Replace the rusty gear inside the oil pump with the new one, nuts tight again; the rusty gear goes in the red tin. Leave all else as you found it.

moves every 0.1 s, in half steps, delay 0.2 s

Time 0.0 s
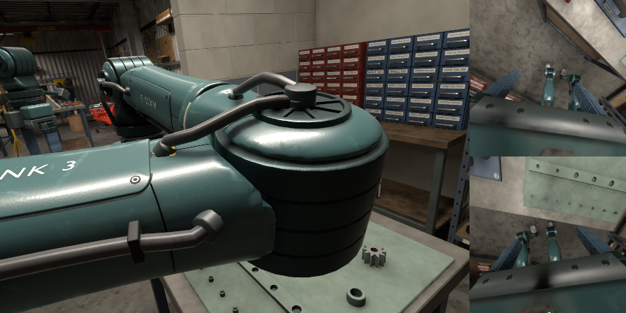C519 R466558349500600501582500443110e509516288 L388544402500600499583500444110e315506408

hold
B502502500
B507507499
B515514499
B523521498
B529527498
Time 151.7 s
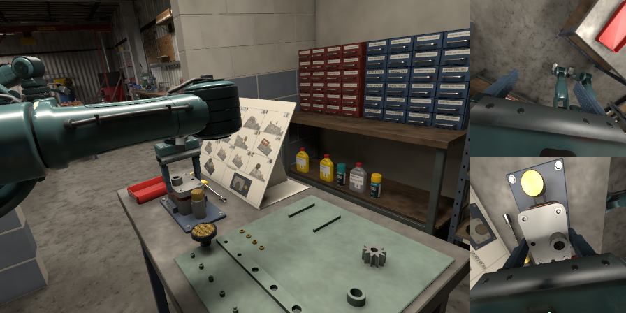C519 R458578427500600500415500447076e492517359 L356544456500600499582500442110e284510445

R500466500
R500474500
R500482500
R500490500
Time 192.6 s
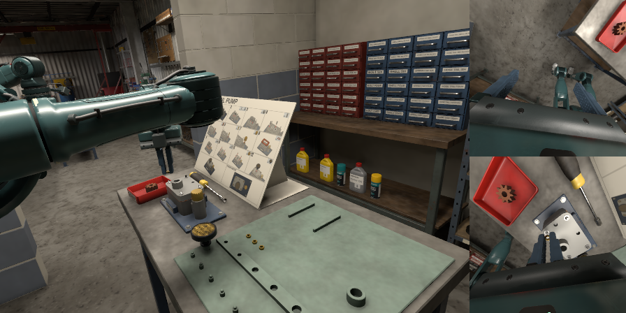C519 R445571435500600500599500512009e484513369 L356544456500600499582500442110e284510445

R500502500
hold
hold
R500504496
R500510494
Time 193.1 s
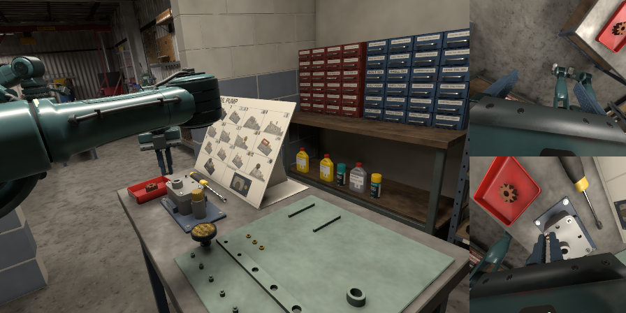C519 R445572435500600501599500515009e484514370 L356544456500600499582500442110e284510445

R502516492
R502520492
R500518494
R500514498
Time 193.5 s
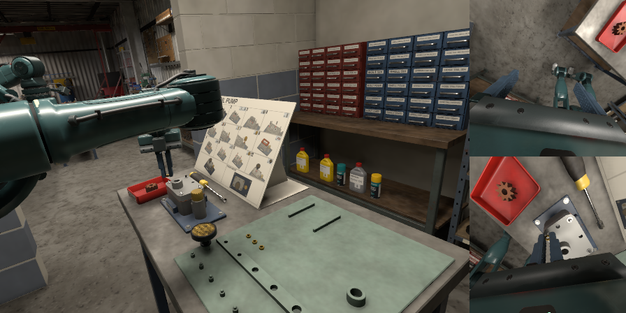C519 R445574434500600501599500515009e484514369 L356544456500600499582500442110e284510445

R500508500500500498500
R500506500500508498500
R500504500500550500500
R500504500500596500500
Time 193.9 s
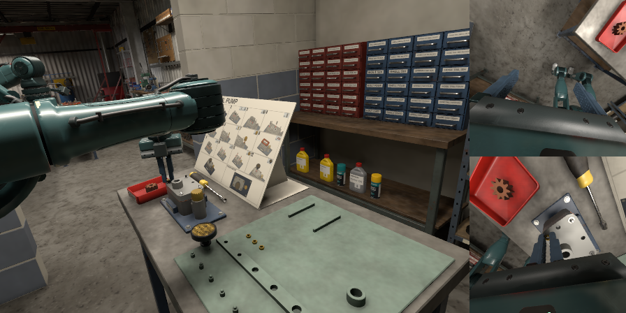C519 R445577433500600501599500515009e485516369 L356544456500600499582500442110e284510445

R500504500500620500500
R500504500500624500500
R500504500500624500500
R500504500500624500500
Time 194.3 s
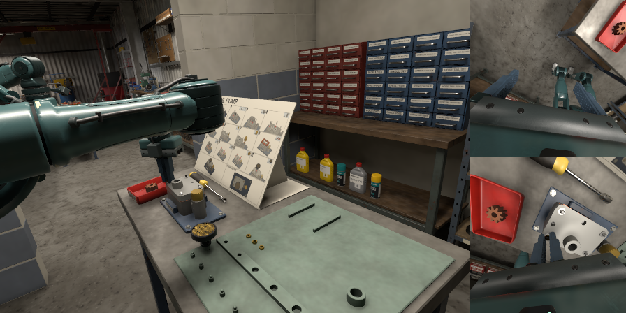C519 R445577433500600501591500459009e485516369 L356544456500600499582500442110e284510445

R500504500500626500500e500498500
R500504500500626500500
R500504500500626500500
R502504498502626500500
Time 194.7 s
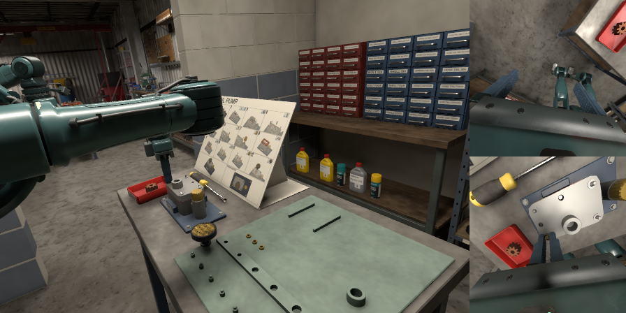C519 R445577433500600500526500403009e484516369 L356544456500600499582500442110e284510445

R502504498502626500500
R502504498500626500500
R500504498500624500500
R500504498500624500500
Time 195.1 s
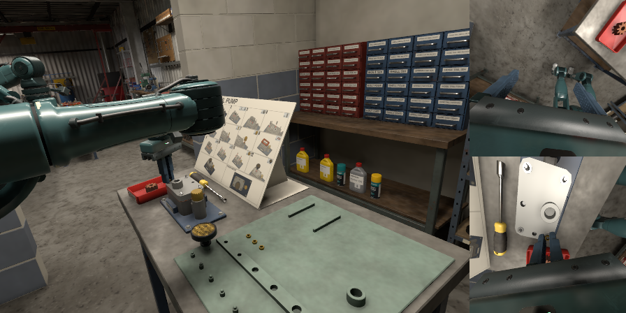C519 R445577434500600501440501420009e485517369 L356544456500600499582500442110e284510445

R500504498500626500500
R500504498500626500500
R500504498500624500500
R500504498500624502500
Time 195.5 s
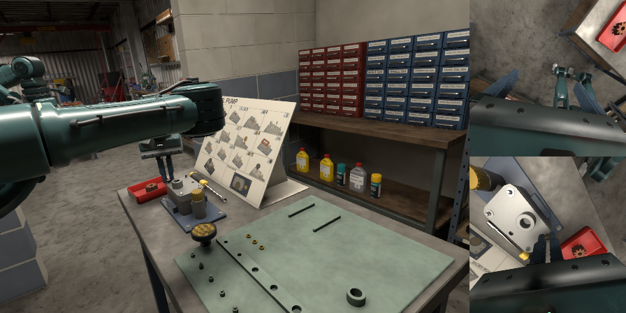C519 R445577434500600501400500497009e485517369 L356544456500600499582500442110e284510445

R500504498500624502500
R500504498500626500500
R500504498498626500500
R500504500498622500500e498498502
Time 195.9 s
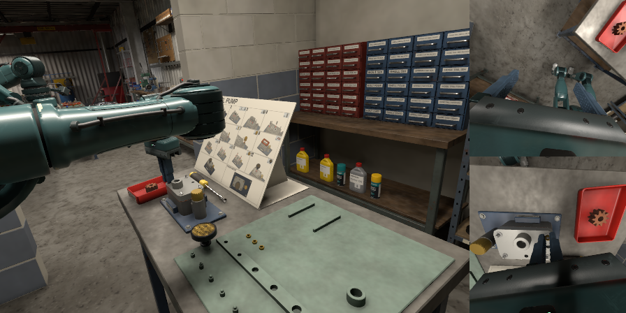C519 R445577434500600501435499576009e485518369 L356544456500600499582500442110e284510445

R500504500500608500500
R500504500500588500500
R500504500500552500500
R500504500500522500500
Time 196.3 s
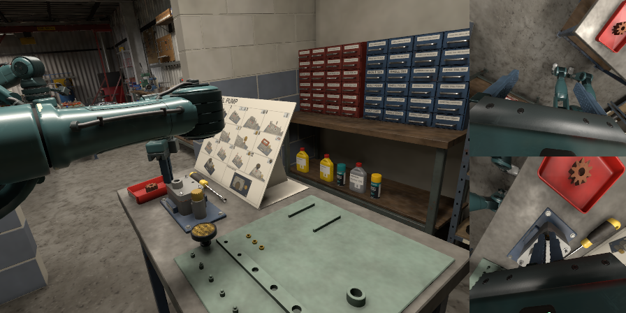C519 R445577433500600501514499599009e484518369 L356544456500600499582500442110e284510445

hold
hold
R500504500500500502510
R500504500500500502508
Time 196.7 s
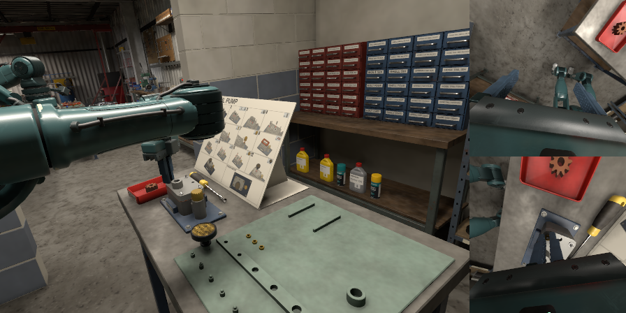C519 R445577433501600500537499593009e484518369 L356544456500600499582500442110e284510445

hold
hold
R500498500500492500500
R500500500500450500500
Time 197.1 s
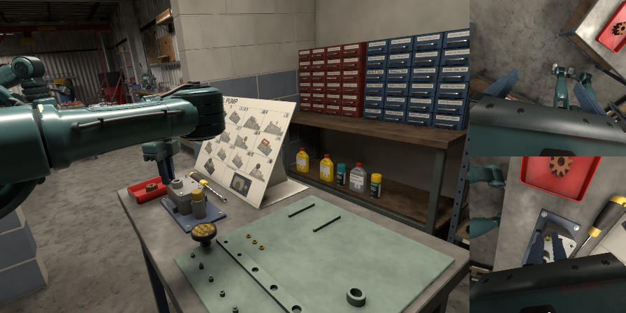C519 R445578433500600500537500593017e485519369 L356544456500600499582500442110e284510445

R500500500500404500500
R500500500500382500500
R500498500500376500500
R500498500500376500500
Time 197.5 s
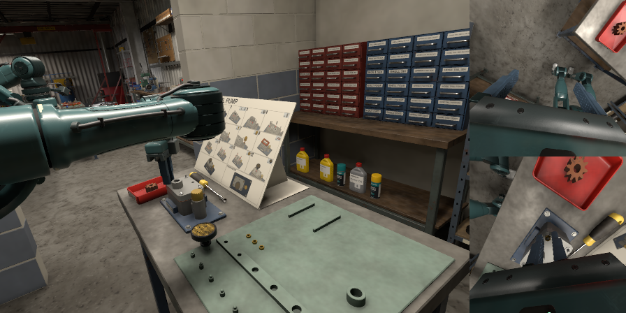C519 R445578433500600500503500600017e485519369 L356544456500600499582500442110e284510445

R500500500500376500500
R500500500500376500500
R500500500500376500500
R500500500500376500500
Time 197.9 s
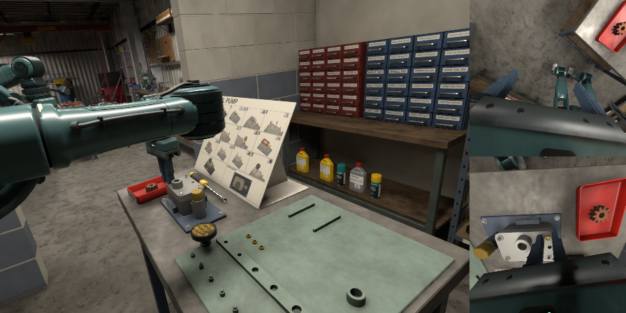C519 R445577433500600500424500565017e485518369 L356544456500600499582500442110e284510445

R500500500500376500500
R500498500500376500500
R500498500500376500500e500492500
R500500500500378500500
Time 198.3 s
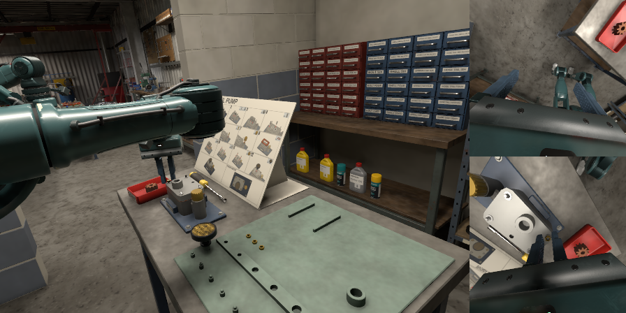C519 R445577433500600500402500481017e485518369 L356544456500600499582500442110e284510445

R500500500500376500500
R500500500500376500500
R500500500500376500500
R500500500498378500500
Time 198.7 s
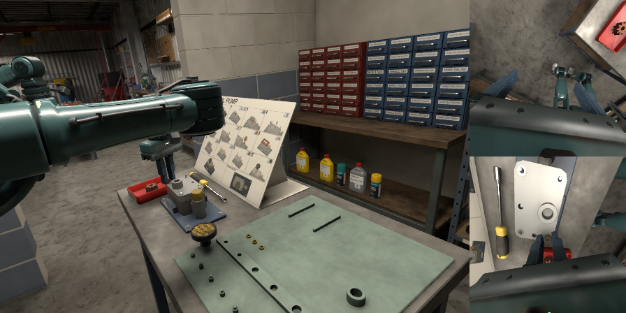C519 R445577433500600501453501412017e485517369 L356544456500600499582500442110e284509445

R500500500498376500500
R500498500500376500500
R500500500500376500500
R500500500500376500500
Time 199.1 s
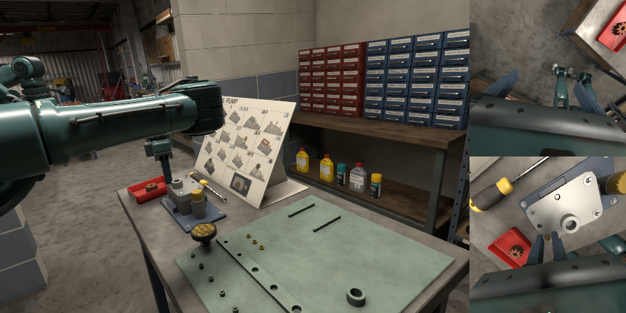C519 R445577433500600500540500408017e485517369 L356544456500600499582500442110e284509445

R500500500498378500500
R500500500498394500500
R500500500500414500500
R500500500500448500500
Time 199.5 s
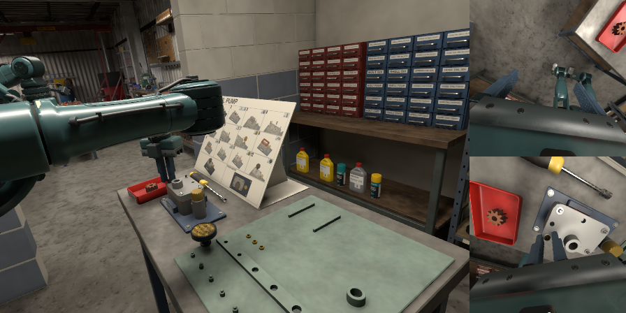C519 R445577433500600501596500474017e485516369 L356544456500600499582500442110e284509445

hold
hold
hold
R500500500500500500483
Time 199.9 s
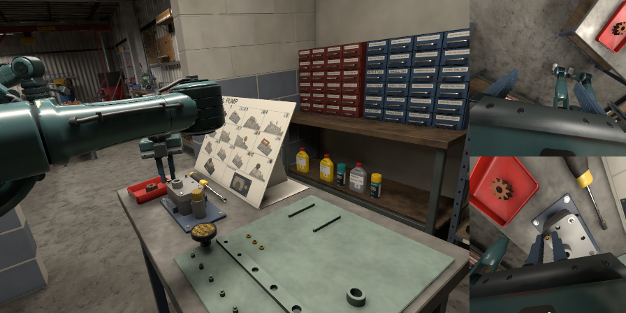C519 R445577433500600500599500515017e485516369 L356544456500600499582500442110e284509445

hold
hold
hold
R502500500500528500500
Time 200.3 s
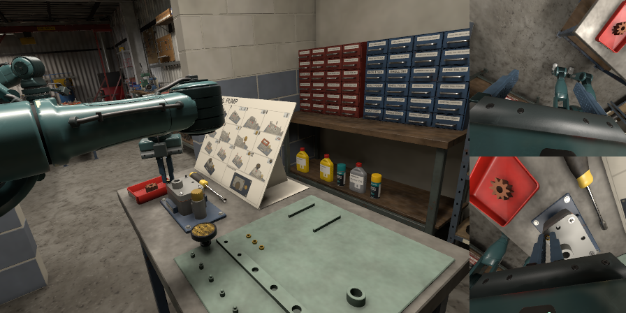C519 R445577433500600500599500515009e485516369 L356544456500600499582500442110e284509445

R502500500500574500500e502494498
R502500500500610500500
R502500500500622500500
R502500500500624498500
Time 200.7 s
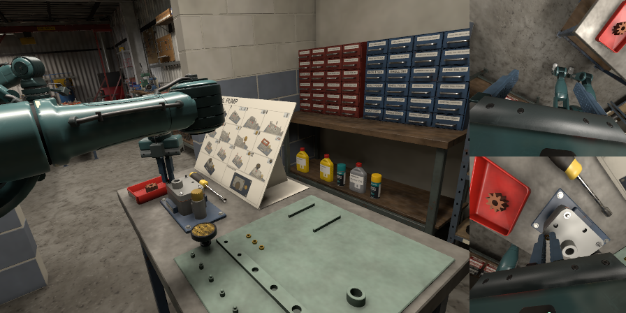C519 R445577433500600500598500481009e485516369 L356544456500600499582500442110e284510445

R502500500500624498500
R502500500500624498500
R502500500502624500500
R502500500502624500500
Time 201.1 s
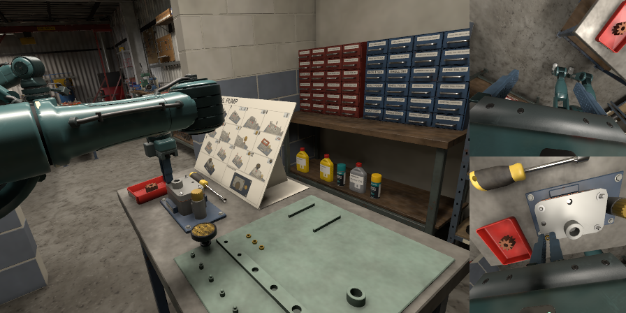C519 R445577433500600500546500411009e484516369 L356544456500600499582500442110e284510445

R502500500500624500500
R502500500500624498500
R502500500500624498500
R502498500500624500500
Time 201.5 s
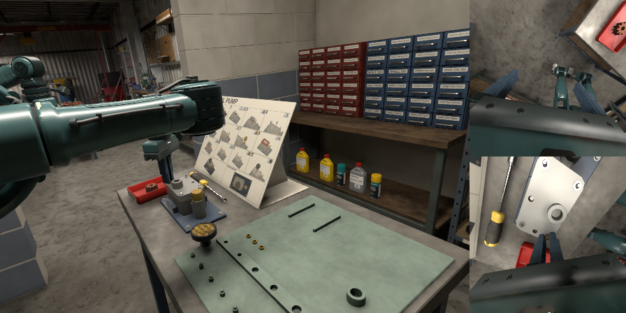C519 R445577433500600500459500409009e485517369 L356544456500600499582500442110e284510445

R502498500500624500500
R502498498500624500500
R502498498500624498500
R502498498500624498500
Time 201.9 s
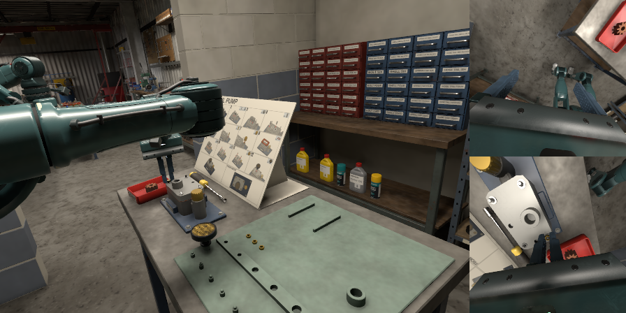C519 R445577434500600500403500475009e485517369 L356544456500600499582500442110e284510445

R500498498500624500500
R500498500500624500500
R500498498500624500500
R500498500500624500500e500496500
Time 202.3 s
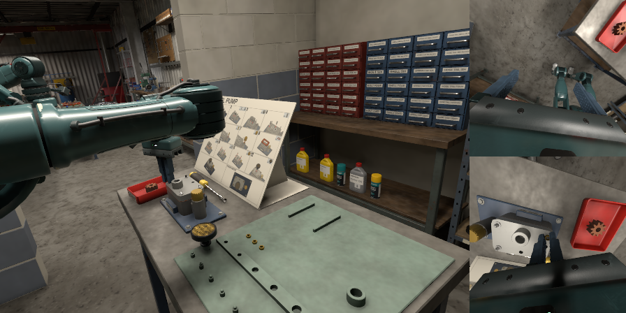C519 R445577434500600501420499560009e485518369 L356544456500600499582500442110e284510445

R500498500500624500500
R500498500500614500500
R500498500500600500500
R500498500500570500510
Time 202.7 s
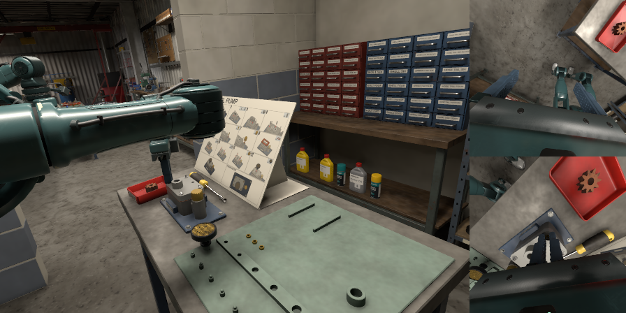C519 R445577433500600501497499600009e485518369 L356544456500600499582500442110e284510445

R500498500500534500508
hold
hold
R500502500500472500500
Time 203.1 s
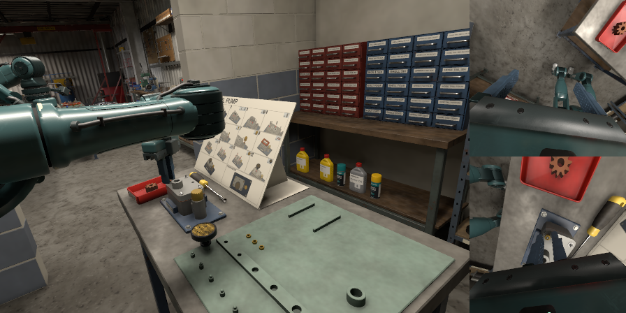C519 R445577434500600501537499593017e485518369 L356544456500600499582500442110e284510445

R500500500500424500500
R500500498500390500500
R500500500500378500500
R500500500500376500500
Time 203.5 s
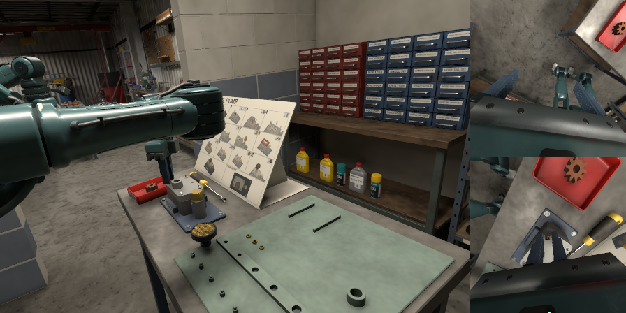C519 R445577434500600501503499600017e485518369 L356544456500600499582500442110e284510445

R500500500500376500500
R500500500500376498500
R500500500500376500500
R500500500500376500500
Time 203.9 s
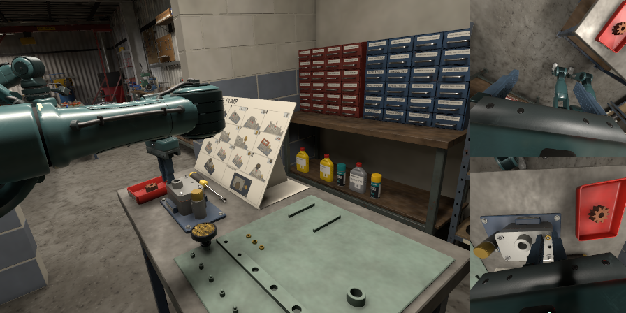C519 R445577433500600500424500565017e485518369 L356544456500600499582500442110e284510445

R500500500500376500500
R500500500500376500500
R500500500500376500500e498490504
R500500500500378500500
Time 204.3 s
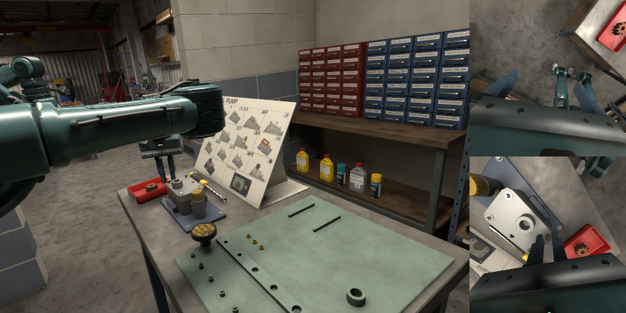C519 R445577433500600501402500481017e485518369 L356544456500600499582500442110e284510445

R500498500500378500500
R500500500498376500500
R500500500498376500500
R500500500500376500500
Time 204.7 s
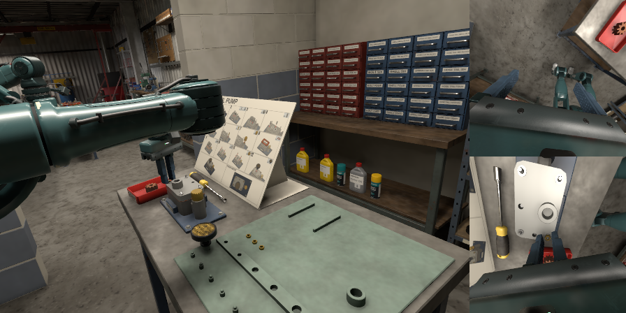C519 R445577433500600501453501412017e485516369 L356544456500600499582500442110e284510445

R500500500500376500500
R500500500500376500500
R500500500498376500500
R500500500498376500500
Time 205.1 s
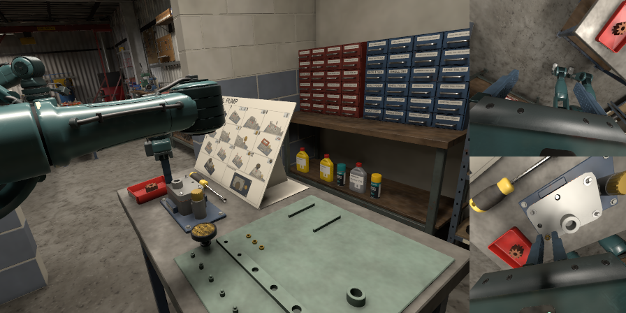C519 R445577433500600501540500408017e485516369 L356544456500600499582500442110e284510445

R500500500500376500500
R500500500500384500500
R500500500500400500500
R500500500500430500500
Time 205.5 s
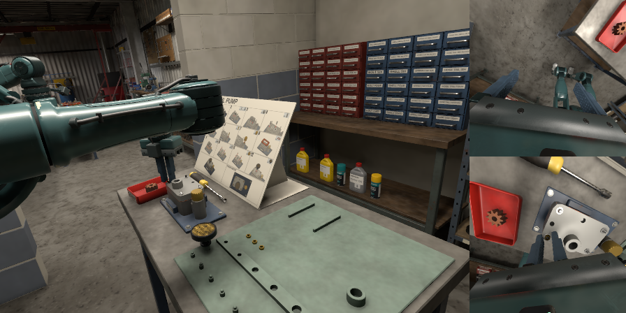C519 R445577433500600501596500473017e485516369 L356544456500600499582500442110e284510445

R500500500500466500500
hold
hold
R500500500500502500483
